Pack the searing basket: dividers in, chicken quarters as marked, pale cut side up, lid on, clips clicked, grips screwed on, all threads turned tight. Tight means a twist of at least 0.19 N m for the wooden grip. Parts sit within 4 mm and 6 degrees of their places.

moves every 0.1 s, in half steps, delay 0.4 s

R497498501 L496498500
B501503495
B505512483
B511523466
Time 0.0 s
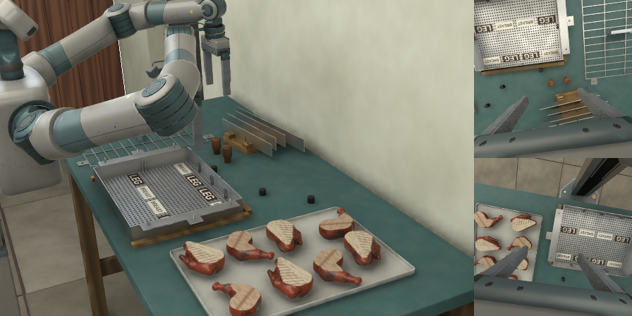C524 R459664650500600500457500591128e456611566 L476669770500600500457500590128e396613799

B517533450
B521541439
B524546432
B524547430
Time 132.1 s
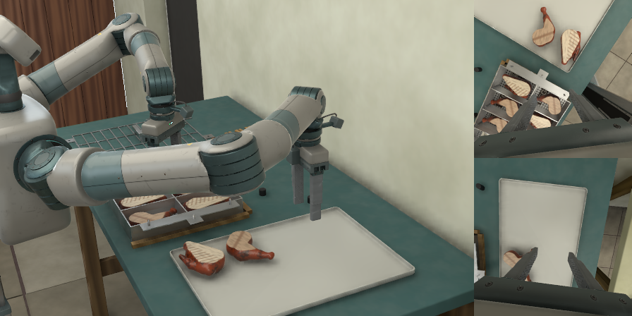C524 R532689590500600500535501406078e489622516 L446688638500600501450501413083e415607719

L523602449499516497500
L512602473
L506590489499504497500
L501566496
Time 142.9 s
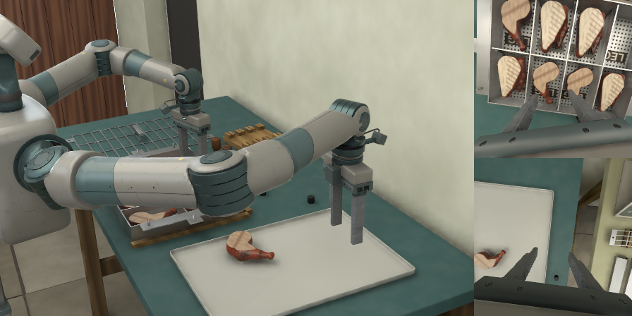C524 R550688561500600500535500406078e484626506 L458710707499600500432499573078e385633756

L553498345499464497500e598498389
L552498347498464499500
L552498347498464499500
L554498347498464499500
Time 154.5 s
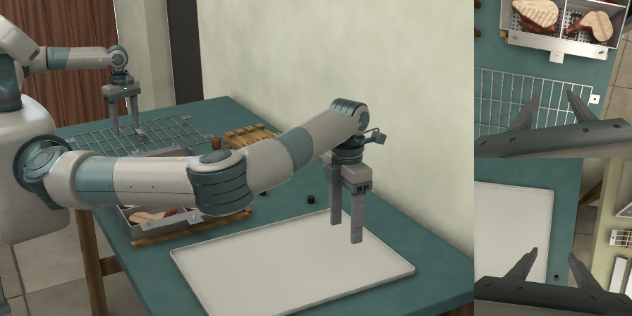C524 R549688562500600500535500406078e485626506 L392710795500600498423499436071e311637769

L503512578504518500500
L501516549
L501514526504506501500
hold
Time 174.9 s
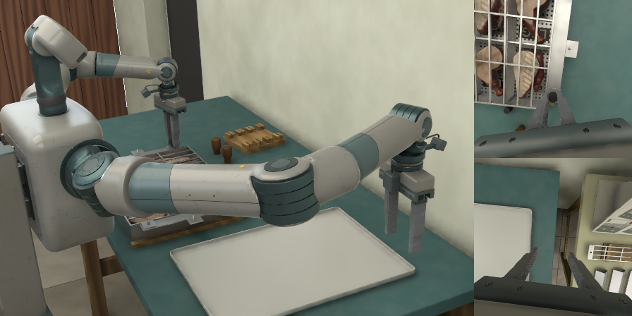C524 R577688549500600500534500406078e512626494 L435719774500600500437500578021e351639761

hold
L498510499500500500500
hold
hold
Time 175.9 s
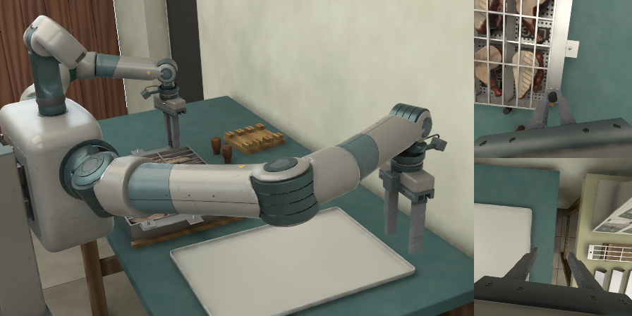C524 R577688549500600500534500406078e512626494 L435719774500600500437500578021e351639761

hold
L500498500500500500513
L500500500
hold
L499496497
L497478497
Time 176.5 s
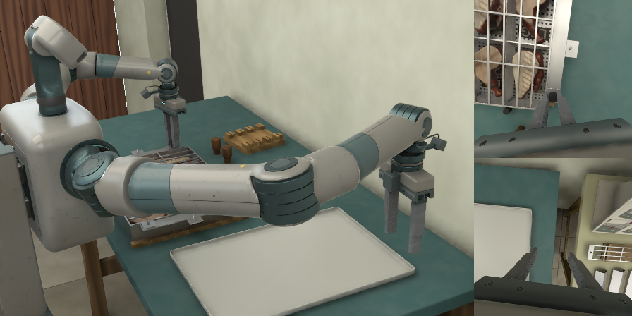C524 R577688549500600500534500406078e512626494 L435719774500600500437500578021e351639761

L501456496
L521436482500504500500e522472499
L547426464500510500500
L581440442500518500500
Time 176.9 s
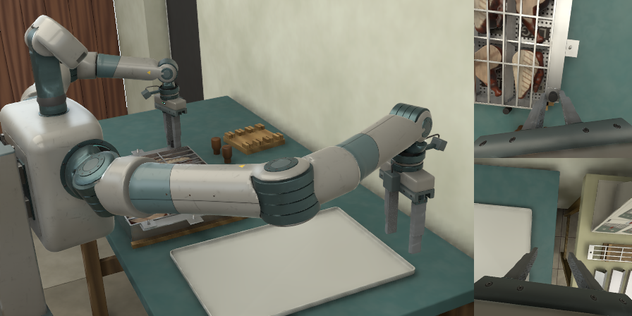C524 R577688549500600500534500406078e512626494 L435719774500600500437500578034e351639761

L605462428500524500500
L620488418500526500500
L620506416500526500500e626488489
L604534425500524500500e616498485
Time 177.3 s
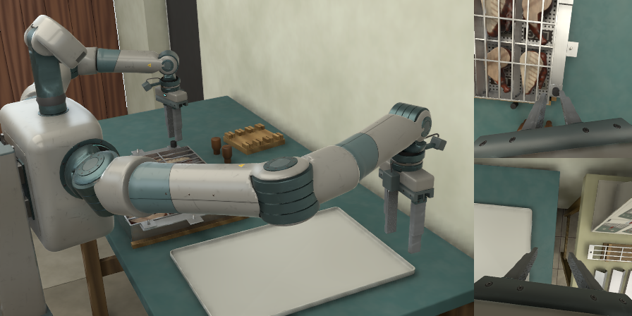C524 R577687549500600500534500406078e512626494 L438710772500600500439500579034e354635760

L584554439501520498500
L556570459
L532570476499508497500
L512556490
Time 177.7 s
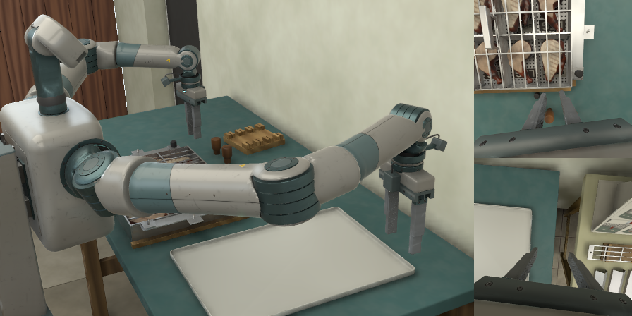C524 R578688549500600500534500406078e512626494 L457706759499600500450500587034e372632760

L501540498
L498520499
hold
hold
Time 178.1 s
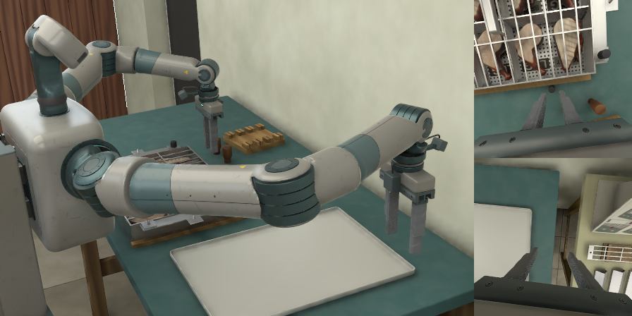C524 R578688549500600500534500406078e512626494 L469716750499600500459500591034e385635758

hold
L498514499
L498532499
L496550499
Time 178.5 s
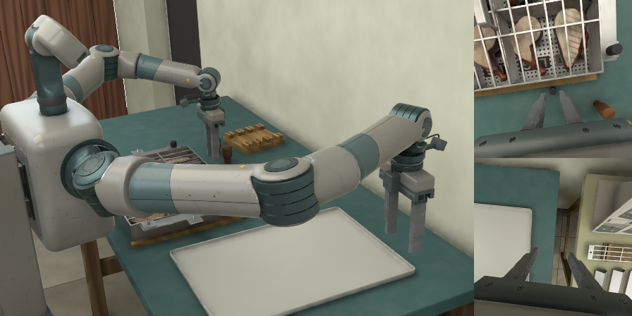C524 R577688549500600500534500406078e512626494 L470722750500600500459500591034e386638758

L496556499
L496548499
L498534499
L497518501
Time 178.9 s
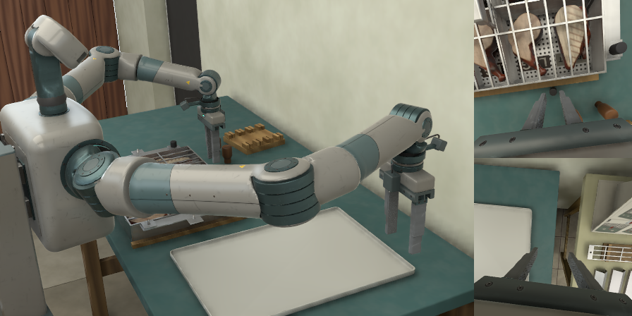C524 R577688549500600500534500406078e512626494 L470725750500600500459500591034e386639758

hold
hold
L498498499
hold
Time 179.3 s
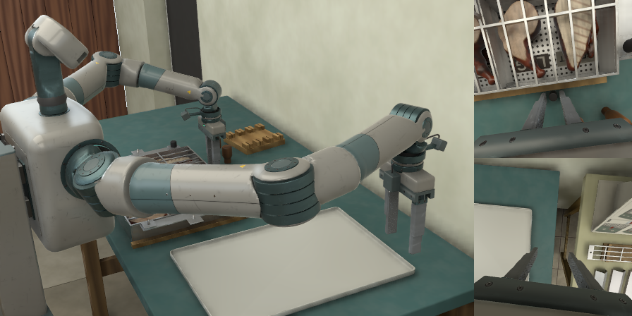C524 R578688549500600500534500406078e512626494 L470733750500600500459500591034e387643758

hold
L498498499500500500466
hold
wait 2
L496488500
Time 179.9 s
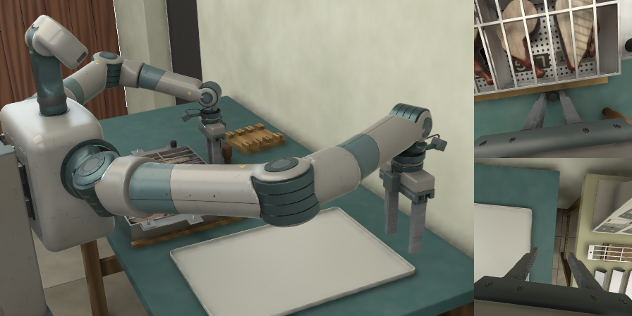C524 R577688549500600500534500406078e512626494 L470733750500600500459500591034e387643758

L496470499
L498438499e501466498
L498408499
L489386500500494500500
L470378500500484500500
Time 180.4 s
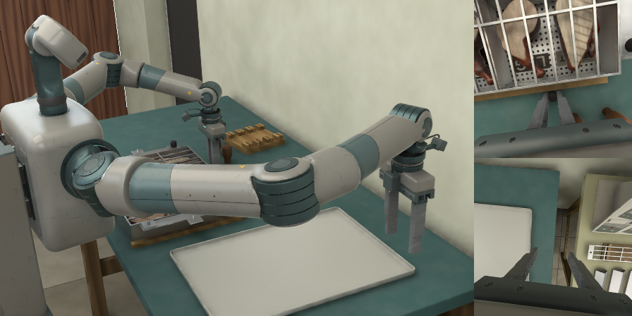C524 R578688549500600500534500406078e512626494 L470733750500600500459500591021e387643758

L436392500499464502500
L397420501499442502500
L364452499499424502500
L342478499500412500500e356500509
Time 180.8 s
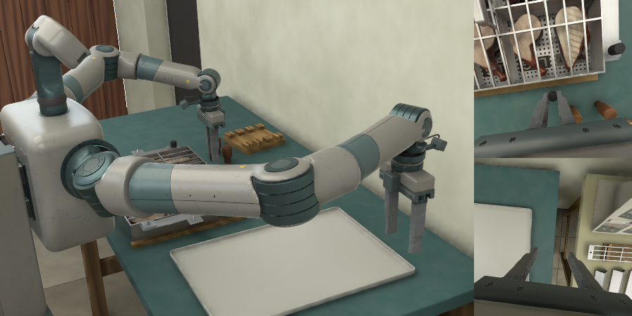C524 R578688549500600500534500406078e512626494 L469717750500600500458500591021e384634758

L332492500499406502500e344512502
L328498498499404502500e341522492
L328500498497402501500e339534481
L330502499499402502500
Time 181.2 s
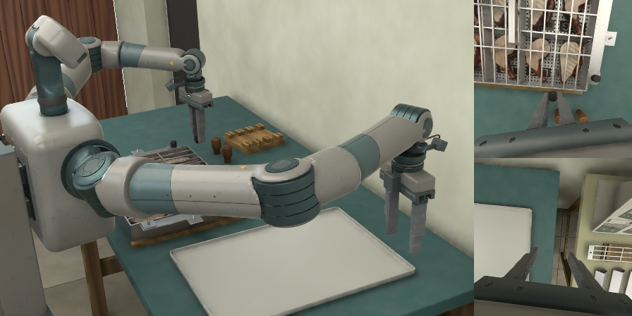C524 R578688549500600500534500406078e512626494 L456705750500600500435500576021e370631760

L331502497499402502500
L329502496499402502500
L334504499499406502500
L343510498499410502500
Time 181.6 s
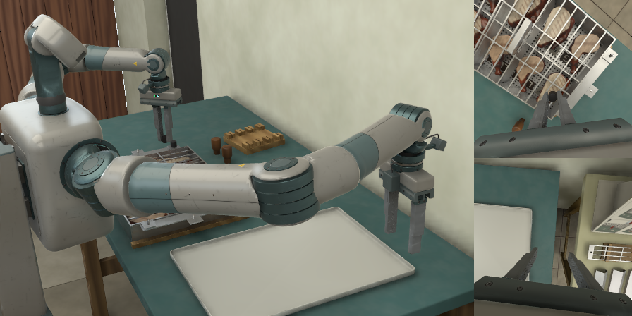C524 R577688549500600500534500406078e512626494 L427704750501600501405500530021e342634759

L367522498499424502500
L398538499499442502500
L434544499499464502500
L466540500499480502500e473518480
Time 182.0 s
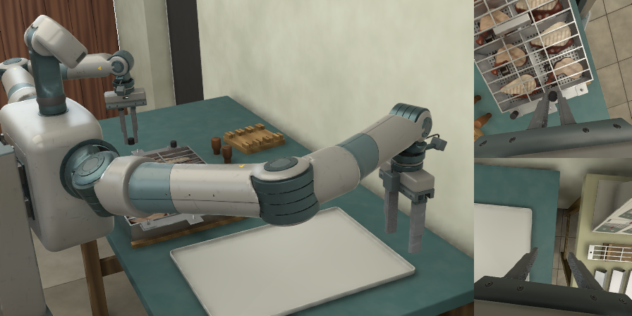C524 R577688549500600500534500406078e512626494 L399704750501600500404501473021e314644750

L485528499e488510491
Le501510498
hold
hold
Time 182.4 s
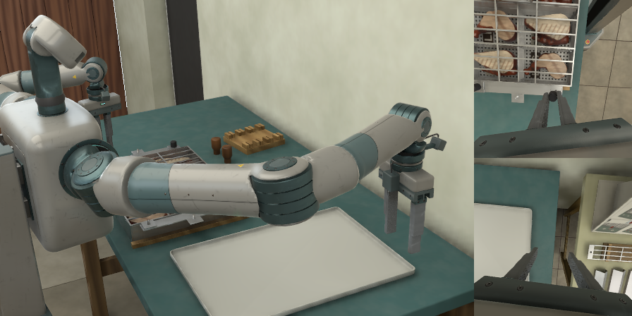C524 R577688549500600500534500406078e512626495 L380709750500600500420500440021e296653739

L498500499
hold
hold
L498506499
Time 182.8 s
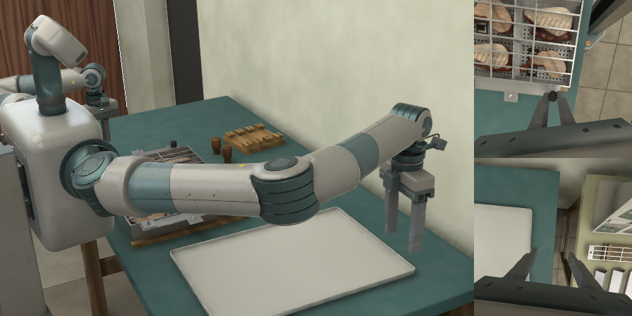C524 R577688549500600500534500406078e512626495 L379713750500600500423500437021e295655738

L499514497
L499518497
L499520497
L498524499
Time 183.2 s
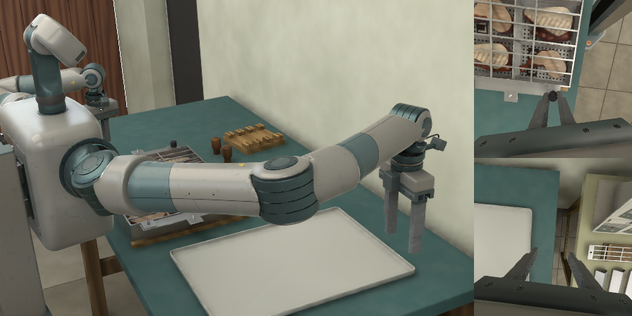C524 R577688549500600500534500406078e512626495 L379713750500600500423500437021e295655738

L498528499
L498528499
L498524499
L497518501
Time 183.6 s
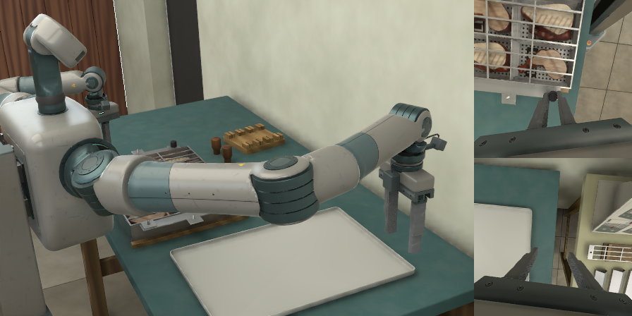C524 R577688549500600500534500406078e512626494 L379717750500600500422499437021e295655738

L497512501
hold
L497510501
hold
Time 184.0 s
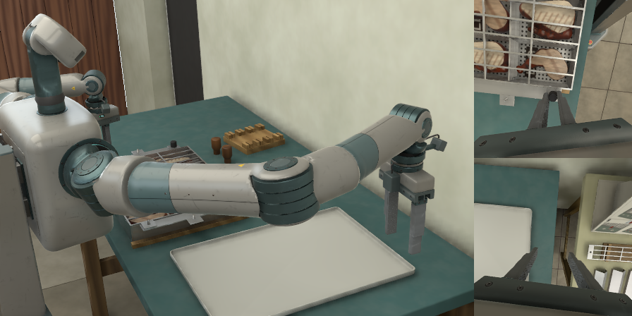C524 R577688548500600500534500406078e512626495 L379719750500600500423500437021e295655738

hold
L497508501
L497504501
L497500501
L498496499
hold
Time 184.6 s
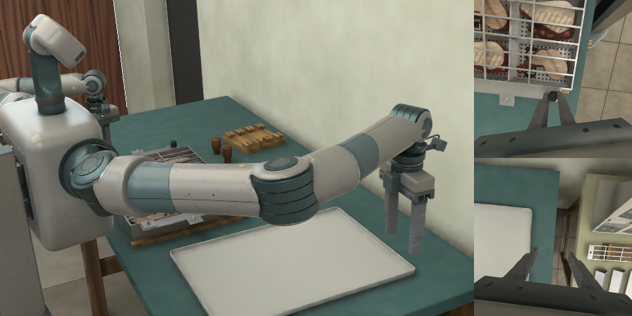C524 R577688549500600500534500406078e512626495 L379719750500600500422500437021e295655738

hold
hold
hold
R481498495500500500460 L498498499500500500514
R459498489500498500460 L498500499
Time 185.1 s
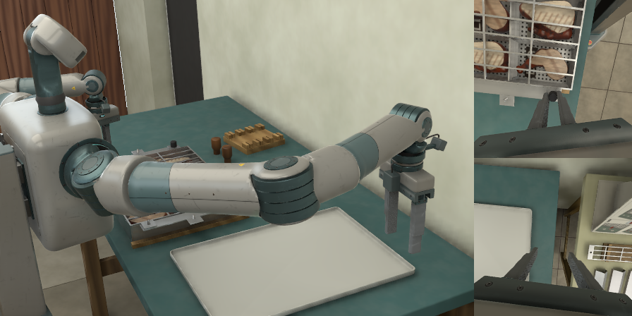C524 R577688549500600500534500406078e512626495 L379719750500600500422500437021e295655738

R420498479500498500467 L498500499
R389498472500496500500 L498498499
R363498467 L498478499
R349498464502496501500 L498456499
R346500462501496503500 L498426499
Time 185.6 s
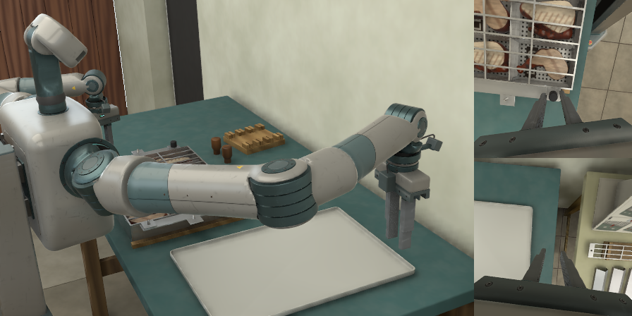C524 R572688548500600499535499406034e509627490 L379719750500600500422500437035e294655738

R344500462501496503500 L499406497
R346504462499496502500 L499402497e518494515
R349508464499496502500 L499414497
R361530468499494502500 L498438499
